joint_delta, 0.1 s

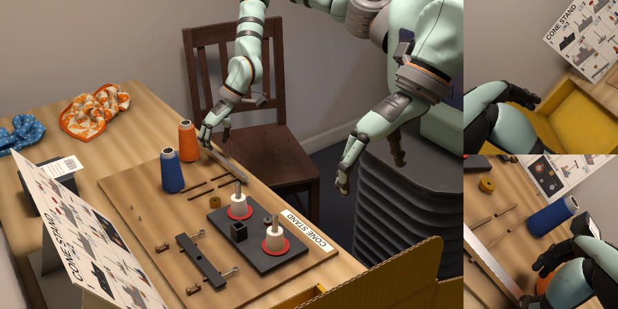R joints 91 91 -114 124 43 -46 92, 452 -348 72, 1 -10 -99, 100 9 0, 32, tips 13 17 104, 19 61 105, 5 62 105. L joints 89 84 -51 113 114 -101 83, 500 268 360, 0 0 -100, -100 0 0, 81, tips 13 10 103, 18 -89 104, 3 -90 105. Torso joints 238. Base. Camera 892 671 747, -36 -76 -54, -88 46 -6

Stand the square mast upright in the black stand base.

R487491504495488496518496t500504500i500496500m500496500 B500500500
